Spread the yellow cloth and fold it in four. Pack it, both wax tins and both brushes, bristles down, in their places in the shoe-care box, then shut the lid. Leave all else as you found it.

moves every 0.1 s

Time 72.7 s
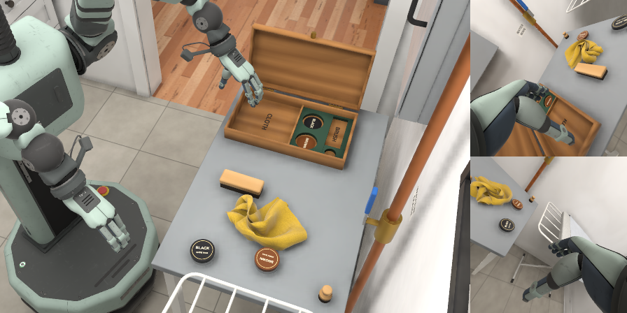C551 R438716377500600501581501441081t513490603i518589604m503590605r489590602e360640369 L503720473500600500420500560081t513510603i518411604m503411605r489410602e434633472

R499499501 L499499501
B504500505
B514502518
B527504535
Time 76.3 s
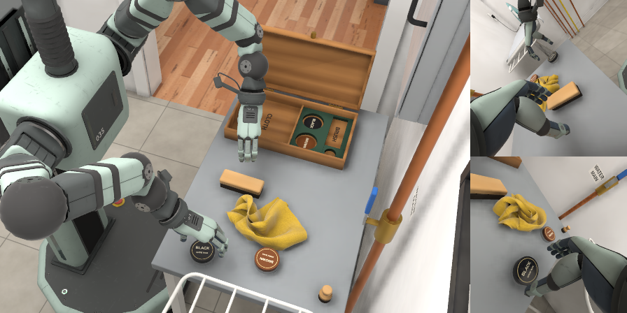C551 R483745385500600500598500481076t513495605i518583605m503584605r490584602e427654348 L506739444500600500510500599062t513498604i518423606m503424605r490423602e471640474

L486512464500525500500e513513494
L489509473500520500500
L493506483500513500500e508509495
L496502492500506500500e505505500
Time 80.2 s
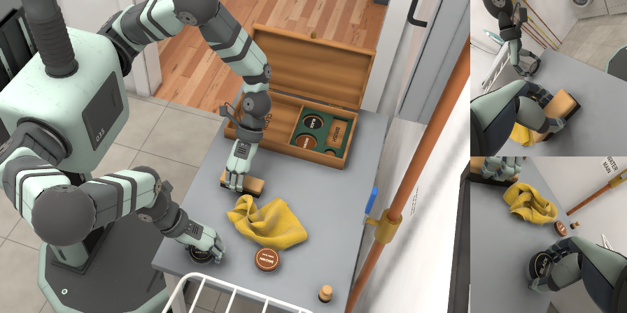C551 R483757387500600500598500481053t513504605i518569605m504570605r490571602e436661349 L501754433500600500536500593038t513487605i518436606m504436605r490437602e480651469

Rm500495500r500495500 Lt500501500i500506500m499500500r500505500
Rt500504500i500498500m500500499r500495500 Lt500496499i500502499m500501499r500501500
Rt500513500i500493500m500500499 Lt500488498i500504499m500502499r500501500
Rt501519499i500489499m500498499 Lt501480496i500507498m500505498r500502500
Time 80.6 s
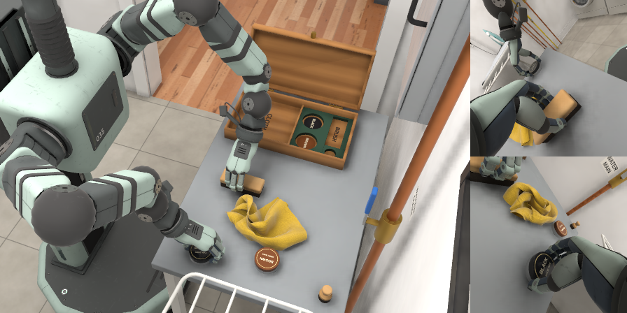C551 R483757387500600500598500481052t513504605i518568606m503569605r490565602e436661349 L501754433500600500536500593037t513487604i518438605m503438605r490439602e480651469

R500496501t501518499m500495500 L499497501i500509498m500505499
R500492501i499489499m500493500r500498500 L499494501t500482497i500510498m500506499r500503499
R501484501i499488498m500493499 L503489503r500504499
R503476502 L508484507
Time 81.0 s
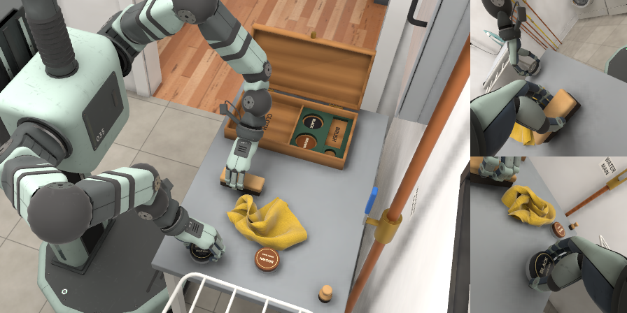C551 R483754387500600500598500481050t513506605i518568606m503569605r490563602e434658350 L502752433500600500536500593035t513486604i518438605m503438605r489439602e479650470

R507469503t501517499 L517484514r500503499
R511466504 L527489521
R520469505500499500500e493489505 L533498525
R531476507500498500500e505496507 L534506526
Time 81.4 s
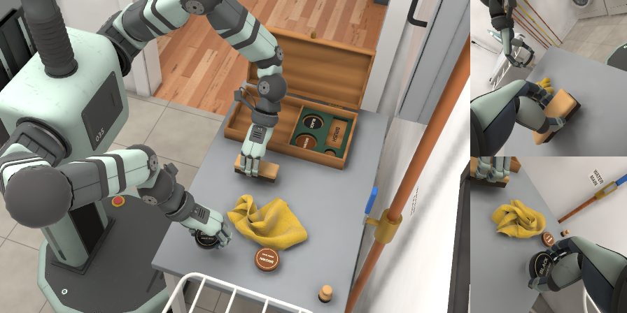C551 R488741388500600500598500481050t513505605i518568605m503568605r490563602e429651352 L512747441500600500536500593035t513486605i518438605m503439605r489439602e483650477

R541486509500498500500 L528511521
R550493511500497500500 L518513514
R555497512499496499500 L508511507
R557499512499496499500t500518498 L501507503
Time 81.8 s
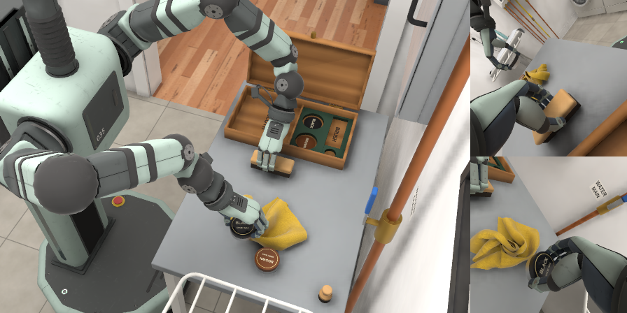C551 R509738393500600500599500486050t513505605i518568605m503568605r490563602e439652359 L521752447500600500536500593035t513486605i518438605m503439605r489439602e490656482

R557499512500496499500 L499503500
R557498511500496499500
R557498511500496499500 L499500500
R557498511500497499500
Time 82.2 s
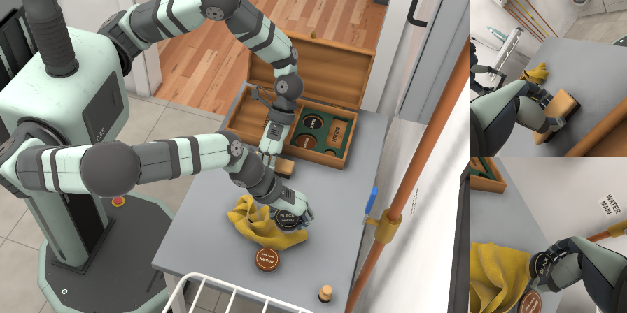C551 R533738398499600500600501492050t513505605i518567605m503568605r490563602e452659370 L521754447500600500536500593035t513486605i518438605m503439605r489439602e491657481

R555502511500497499500
R551509510500497499500
R542520508
R532531506499499499500
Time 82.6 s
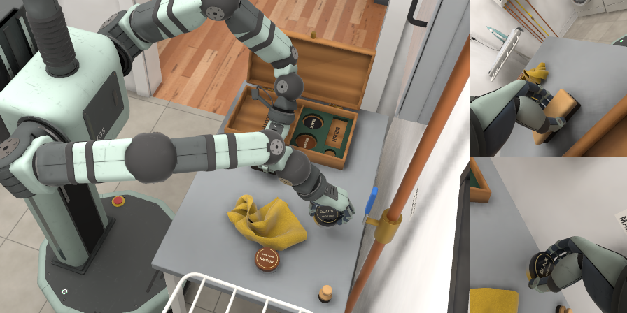C551 R555743402499600500600501496050t513505605i518567605m503568605r490563602e464673386 L521754447500600500536500593035t513486605i518438605m503439605r489439602e490657481

R522534504
R513528502
R505519500
R500511499 Lt499482496
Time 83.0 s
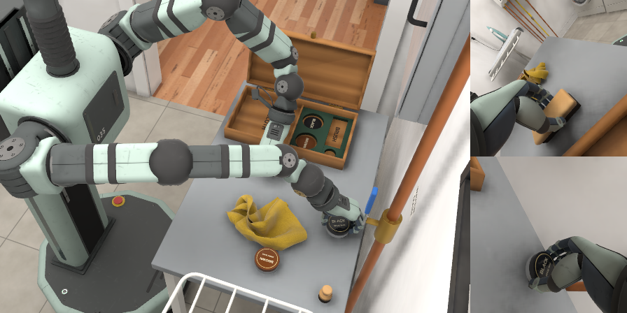C551 R562755404499600500600501496050t513505605i518567605m503568605r490563602e469687395 L521754447500600500536500593035t513486605i518438605m503439605r489439602e490657481

R498504499
R498500499500500499500
hold
R498499499
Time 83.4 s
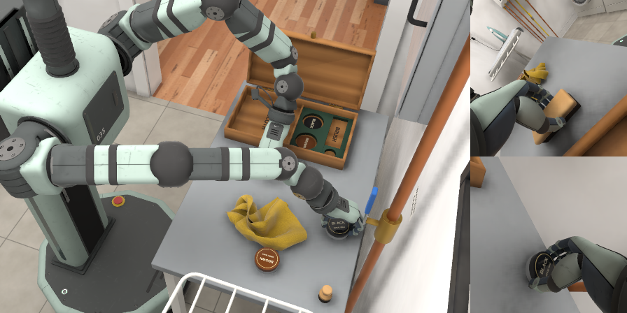C551 R562757404500600500600500496050t513505605i518567605m503568605r490563602e469688394 L521754447500600500536500593035t513486604i518438605m503439605r489439602e490657481

hold
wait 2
R496499498 L498499499
hold
hold
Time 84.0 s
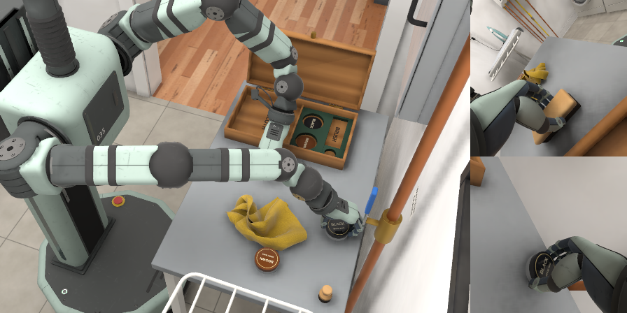C551 R561757403500600500600500496050t513505605i518567605m503568605r490563602e469688394 L521754447500600500536500593035t513486604i518438605m503439605r489439602e490657481

L499499499
hold
Rt499514499i500492499m501496499 Lt499485498i499508499m501505499r501502500
Rt500505500i500497500m500498500 Lt500494500i500503500m500502500r500501500
R498498500t501500500i500501500m500501500r500501500 L498498500t500501500i500499500m499500500r499500500
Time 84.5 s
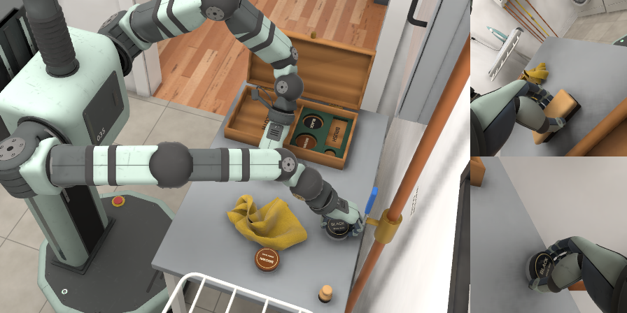C551 R562757403500600500600500496052t512504604i518568605m503569605r490563602e469688394 L521754447500600500536500593036t513487605i517438606m503438605r489438602e490657481

R498497500t501500500 Lm500499500r500499500
R497497499t500499500i500501500m500501500r500502500 L499497500i500499500
R497494499i500501500m500501500 L499494500t500500499i500499500m500499500r500498500
R497489499t500498500i500502500m500503500r500503500 L499489500t500502500i500497500m500497500r500497500
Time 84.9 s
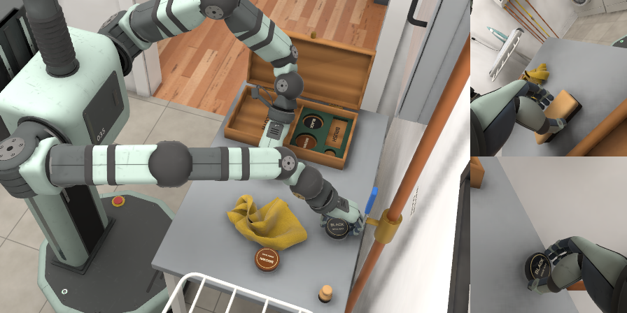C551 R562755403500600500600500496054t513503604i518570605m503570605r490565602e469687393 L521752447500600500536500593039t513488604i518436605m503437606r489437602e490656481

R495481499t500495500i500507500m500507500r500508500 L497481501500499500500t500505500i500494500m500493500r500493500
R492475497t500497500i500508500m500507500r500510500 L495474503500497500500t500503500
R484473491500501500500t500499500r500511500 L493472505500492500500
R475476486501503500500t500501500e487471471 L493475506500485500500
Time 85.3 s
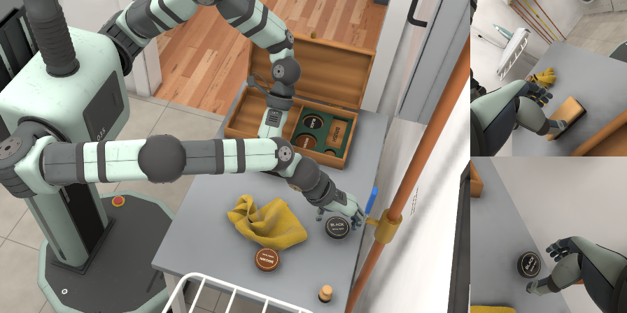C551 R557745401500600499600500495065t513500604i518577605m503577605r490576602e467678389 L520742449500600500528500596048t513491604i518431605m503430606r489431602e485649483

R464482480501505500500e482470462 L493483505500478500500r500499500
R455491476500507500500t500501500r500501500e477472458 L493490504500473500500
R449497473500509500500 L494493504500470500500
R446500472501509501500 L494493504500469499500
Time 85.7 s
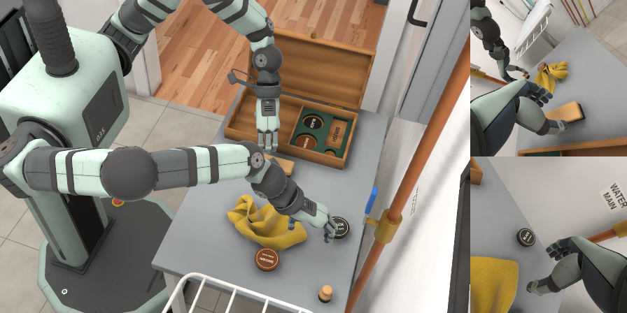C551 R539741391501600500599499484065t513500604i518578605m503578605r490578602e456665372 L517738451500600500488500599048t513491604i518431605m503430606r489430602e476640484

R447504474501508501500 L494493504500470499500
R451508476500506501500 L494493504500470500500
R463509482500504501500 L495494504500471500500
R476508488 L495494504500473499500
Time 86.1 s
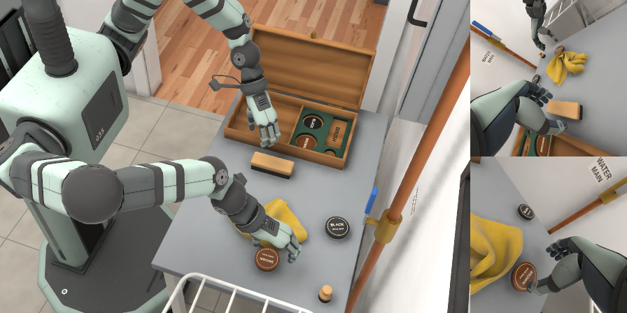C551 R521744381500600500597500476065t513500604i518578605m503578605r490578602e445660358 L515735452500600500448500585048t513491604i518431605m503430606r489430602e465634480

R488505494 L496496504500479499500
L497497503500486500500
R499500501 L499498502500493500500
hold
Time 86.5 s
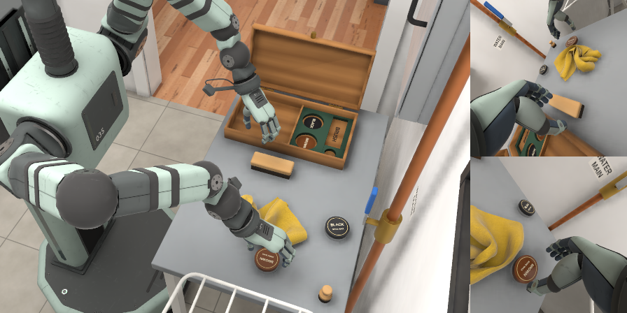C551 R519745380500600500597500476065t513500604i518578605m503578605r490578602e444660356 L515734453500600500433500574048t513491604i518431605m503430606r489430602e458632476

hold
hold
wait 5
R501499501 L499500501
hold
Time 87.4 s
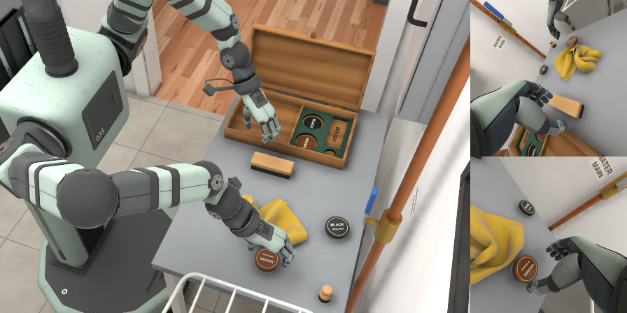C551 R519745380500600500597500476065t513500604i518578605m503578605r490578602e444660357 L515734453501600500434500575048t513491604i518431605m503430606r489430602e458632476

hold
R499500501
hold
R499500501t500499500i500501500m500501500r500501500
R499505503t500498500i500502500m500503500r500502500
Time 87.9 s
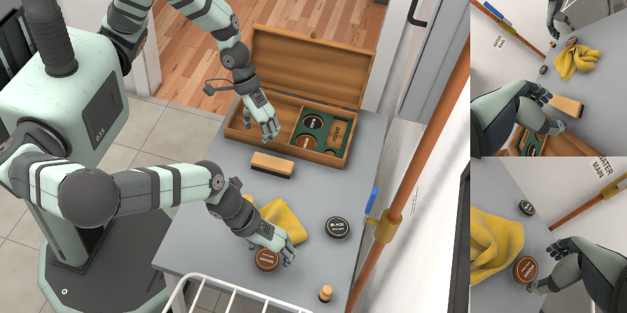C551 R520746381500600500597500476066t513500604i518578605m503578605r490579602e444660357 L515734453500600500434500575048t513491604i518431605m503430606r489430602e458632476

R499512505m500502500r500502500
R499520506
R499524505
R499522502e509516499
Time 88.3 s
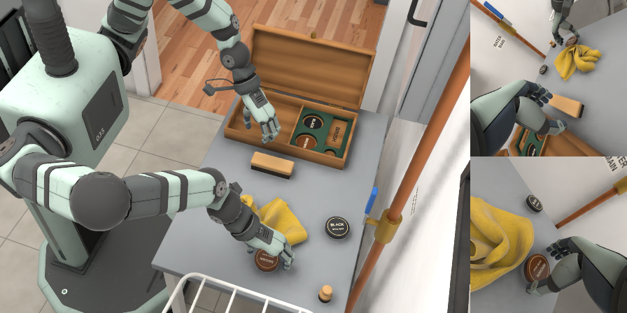C551 R519754383500600500597500476069t513498604i518580605m503580605r490580602e447664358 L515734453500600500434500575048t513491604i518431605m503430606r489430602e458632476

R499516501e506514498
R499508500
R499502501
hold
hold
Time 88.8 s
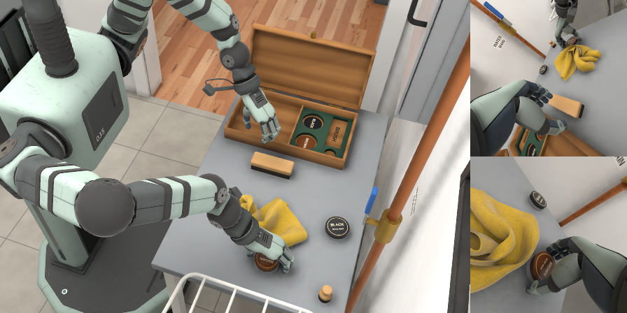C551 R519758383500600500597500476069t513498604i518580605m503580605r490580602e449667357 L515734453501600500434500575048t513491604i518431605m503430606r489430602e457632476

Rt500502500i500499500m500499500r500499500
Rt500506500i500495500m500495500r500496500
hold
Rt500505500i500495500m500495500r500496500
Rt500505500i500495500m500495500r500495500
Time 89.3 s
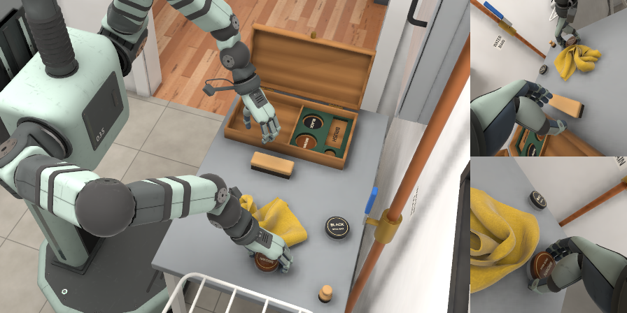C551 R519758383500600500597500476058t513504604i518575605m503575605r490576602e449667357 L515734453500600500434500575048t513491604i518431605m503430606r489430602e457632476

Rt500505500i500495500m500495500
Rt500505500i500495500m500495500r500495500
Rt500501500i499500500m501500500r500495500
Rt500507500i500497500m500499500r500494500
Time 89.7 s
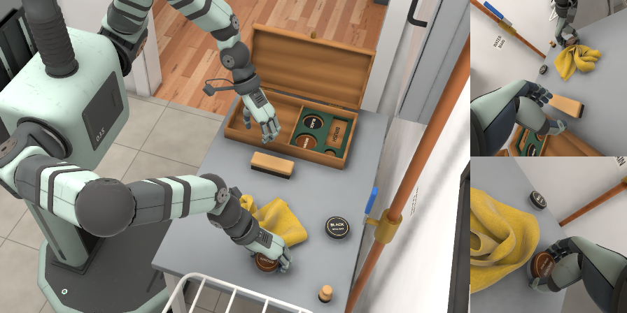C551 R519758383500600500597500476053t513506604i518571605m503572605r490570602e449667357 L515734453500600500434500575048t513491604i518431605m503430606r489430602e457632476

Rt500514499i500494499m500497499r500496500
Rt501519498i500490499m500495499
R500495500m500494499
R500490500t501518498i499489499m500492499r500497499
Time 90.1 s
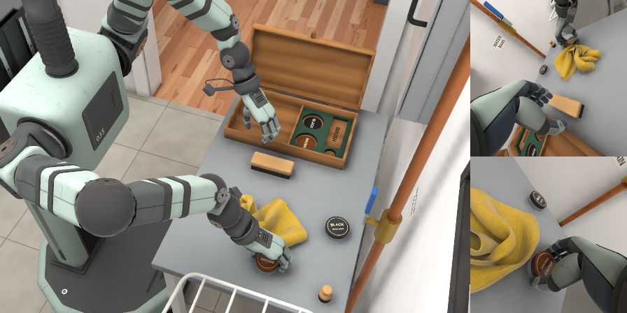C551 R519757383500600500597500476050t513508604i518570605m503572605r490567602e449667357 L515734453500600500434500575048t513491604i518431605m503430606r489430602e457632476

R503482501
R506475502
R513472502m501493499r500498500
R521473502
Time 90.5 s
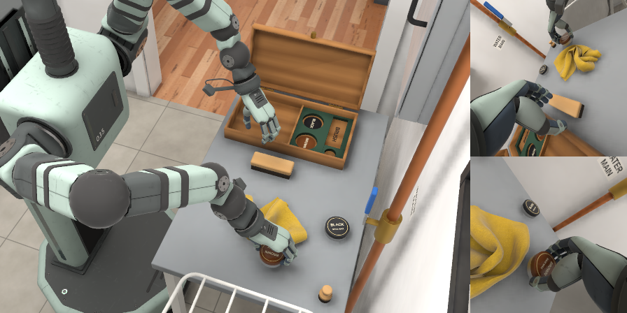C551 R523748383500600500597500476050t513508604i518570605m503571605r489566602e447663359 L515734453501600500434500575048t513491604i518431605m503430606r489430602e457632476

R533481504500498500500
R543489505499497500500
R548499505499497500500
R548506505500498499500t499519497
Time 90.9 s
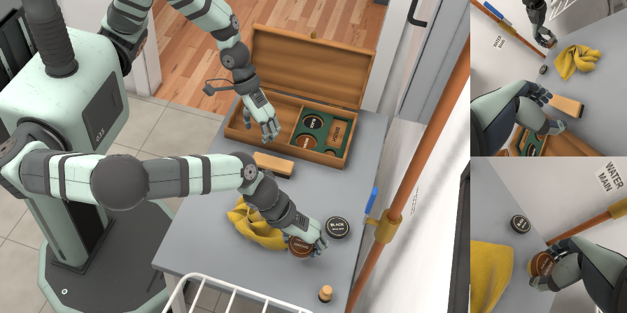C551 R540744385499600500598501479050t513508604i518570605m503571605r489566602e455666369 L515734453501600500434500575048t513491604i518431605m503430606r489430602e457632476

R542516504500498499500
R534523503
R522524502
R512520501
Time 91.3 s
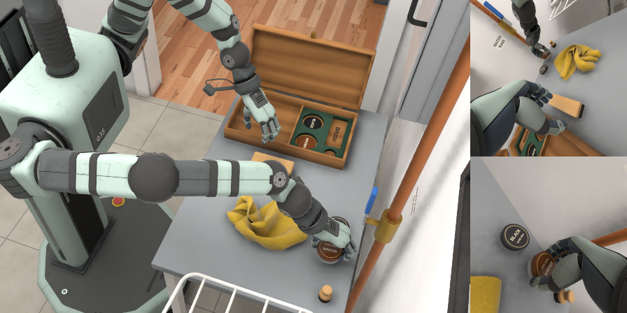C551 R554753386499600500598501481050t513508604i518570605m503571605r489566602e465679380 L515734453500600500434500575048t513491604i518431605m503430606r489430602e457632476

R504513500
R500507500
R498503499
hold
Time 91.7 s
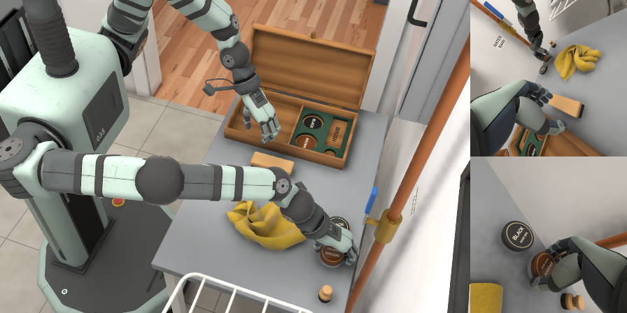C551 R556757386500600500598500481050t513508604i518570605m503571605r489566602e466683381 L515734453501600500434500575048t513491604i518431605m503430606r489430602e457632476

hold
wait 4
R498498499
hold
hold
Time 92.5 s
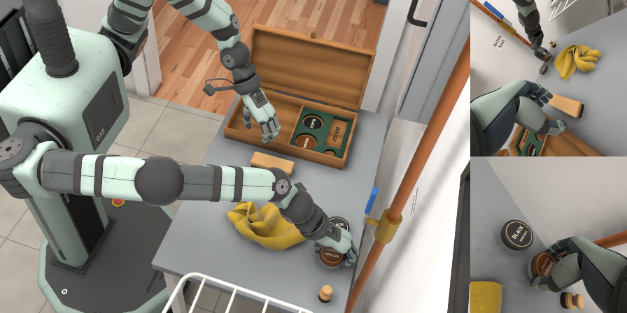C551 R556757386500600500598500481050t513508604i518570605m503571605r489566602e466682381 L515734453500600500434500575048t513491604i518431605m503430606r489430602e457632476

hold
Rt500510500i500494500m500496500r500499500
Rt500501500i500499500m500499500r500499500
R499498501t500499500i500501500m500501500r500501500
hold
Rt500500499i500501500m500501500r500502500
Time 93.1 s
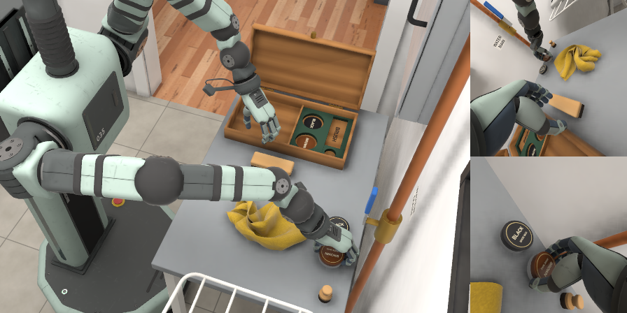C551 R556757386500600500598500481053t513506604i518571605m503572605r489567602e466682381 L515734453500600500434500575048t513491604i518431605m503430606r489430602e457632476

Rt500499500i500501500m500501500r500502500
Rt500496500i500505500m500505500r500505500
Rt500494500i500506500m500506500r500510500
Rt500496500m500504500
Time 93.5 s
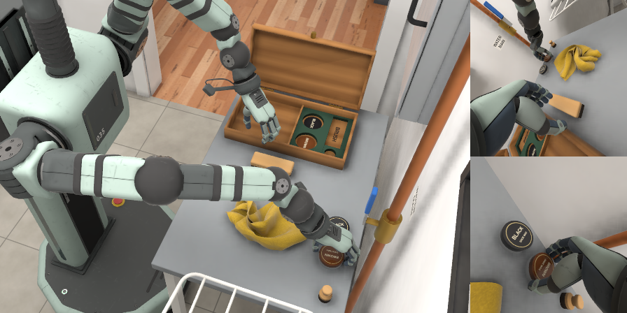C551 R556757386500600500598500481062t513502604i518576605m503577605r489574602e466682381 L515734453500600500434500575048t513491604i518431605m503430606r489430602e457632476

hold
hold
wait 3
R498496500
R498492500
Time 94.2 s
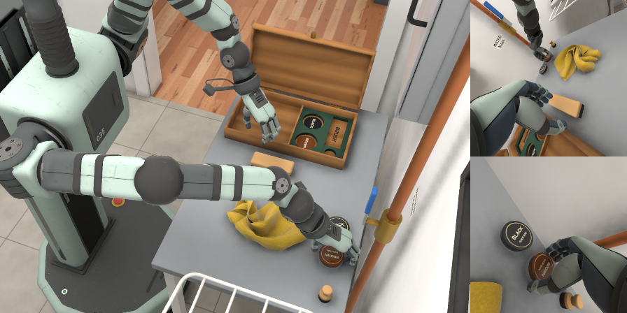C551 R556756386500600500598500481064t513501604i518577605m503578605r489578602e466682381 L515734453500600500434500575048t513491604i518431605m503430606r489430602e457632476

R496485499
R491476499
R482468499
R470465500500501500500e480467477
